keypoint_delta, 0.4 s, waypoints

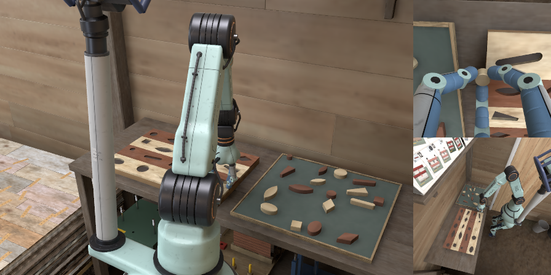R 38 830 1223, 2 100 -1, -50 1 86, 17, tips 0 -15 147, 15 8 147, -15 9 147. Base. Camera 904, -1 48 88, 100 3 0

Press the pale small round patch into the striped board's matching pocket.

R403500536491501515504501487t500503499i496497498m505498498
